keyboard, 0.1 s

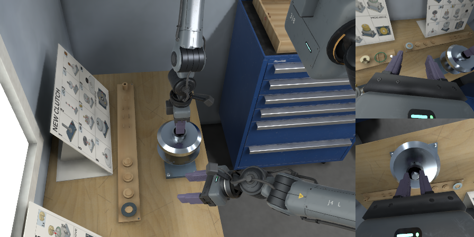R 34 913 768, 0 100 0, 12 0 -99, 26. L 52 858 503, -78 57 26, 31 0 95, 60. Base. Camera 1073, 2 75 66, 100 -3 0

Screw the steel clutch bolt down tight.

R> x7
